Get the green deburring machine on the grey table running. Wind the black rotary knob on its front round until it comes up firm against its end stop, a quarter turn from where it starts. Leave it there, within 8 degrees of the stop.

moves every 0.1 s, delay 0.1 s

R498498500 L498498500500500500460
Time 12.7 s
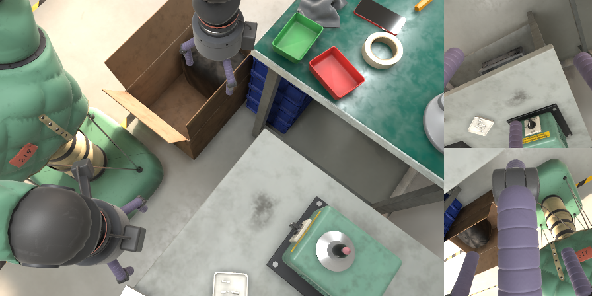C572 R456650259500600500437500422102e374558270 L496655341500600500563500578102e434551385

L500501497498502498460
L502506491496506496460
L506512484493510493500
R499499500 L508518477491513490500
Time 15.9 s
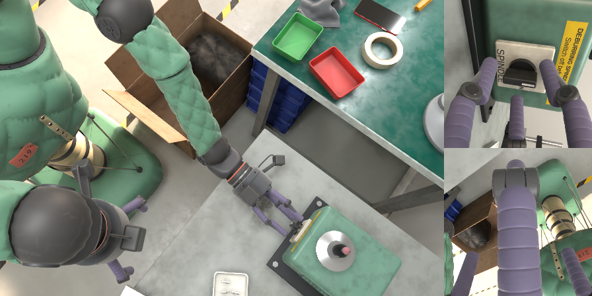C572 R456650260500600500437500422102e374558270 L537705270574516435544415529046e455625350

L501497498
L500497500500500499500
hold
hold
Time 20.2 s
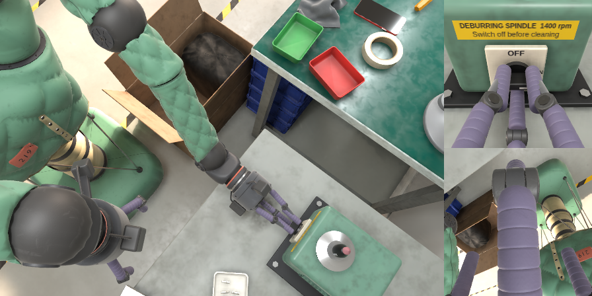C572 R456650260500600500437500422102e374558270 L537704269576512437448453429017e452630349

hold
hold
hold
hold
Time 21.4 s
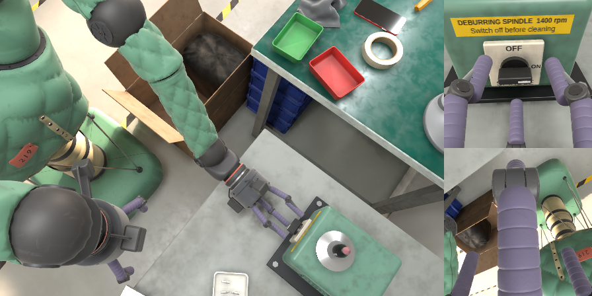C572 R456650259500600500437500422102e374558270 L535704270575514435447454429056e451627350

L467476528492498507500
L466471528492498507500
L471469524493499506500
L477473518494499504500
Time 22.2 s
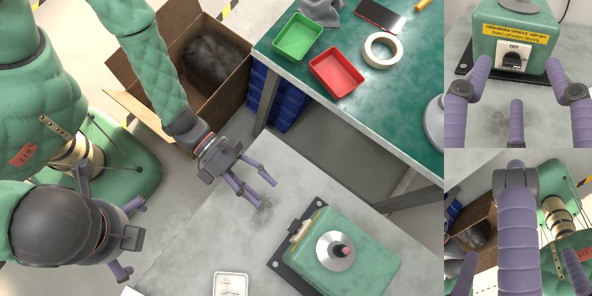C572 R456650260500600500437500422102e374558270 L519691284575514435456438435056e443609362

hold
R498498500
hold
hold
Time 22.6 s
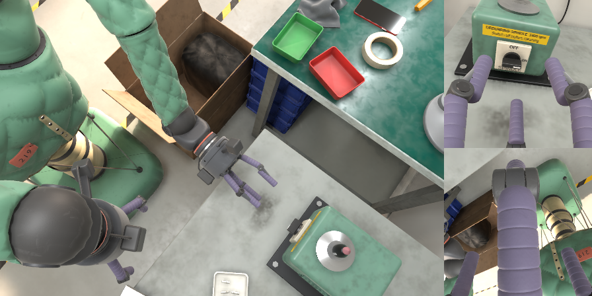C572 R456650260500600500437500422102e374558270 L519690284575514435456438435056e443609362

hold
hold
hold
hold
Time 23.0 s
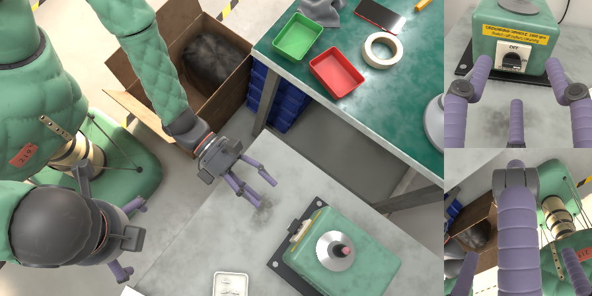C572 R456650259500600500437500422102e374558270 L519690284575514435456438435056e443609362

hold
hold
hold
hold
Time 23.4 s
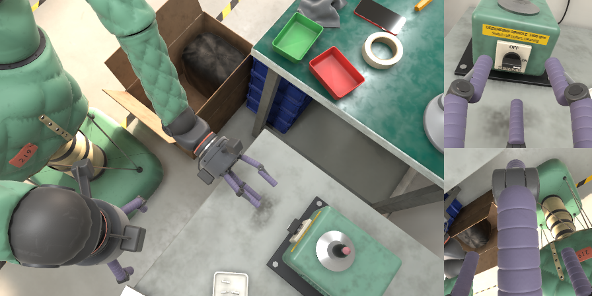C572 R456650259500600500437500422102e374558270 L519691284575514435456438435056e443609362

hold
hold
hold
hold
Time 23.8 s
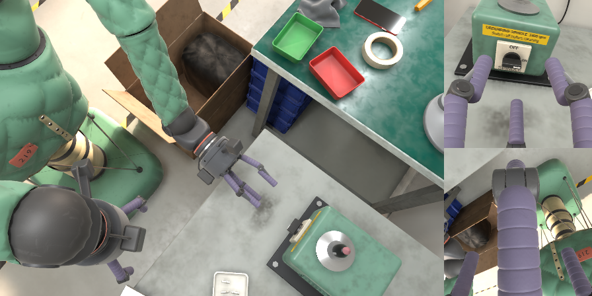C572 R456650259500600500437500422102e374558270 L519691284575514435456438435056e443609362

hold
hold
hold
hold
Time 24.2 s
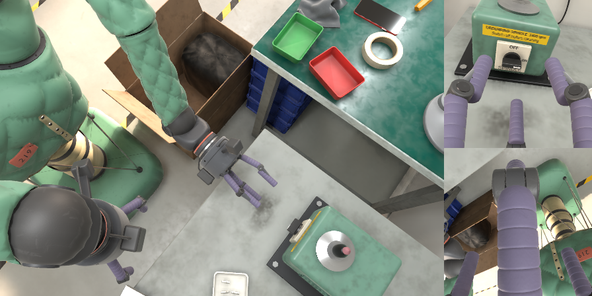C572 R456650259500600500437500422102e374558270 L519690284575514435456438435056e443609362

hold
hold
hold
hold
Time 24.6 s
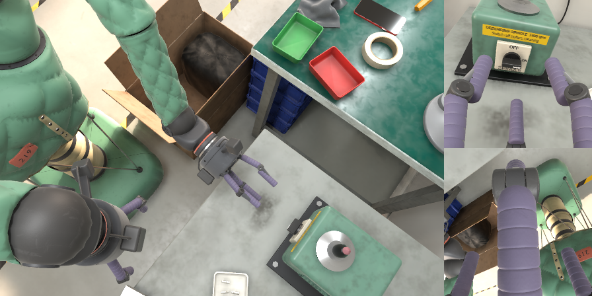C572 R456650259500600500437500422102e374558270 L519690284575514435456438435056e443609362

hold
hold
hold
hold
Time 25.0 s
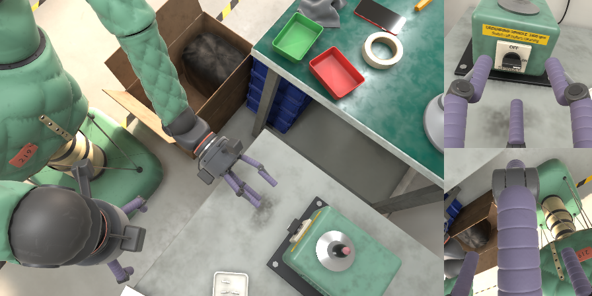C572 R456650259500600500437500422102e374558270 L519690284575514435456438435056e443609362

done
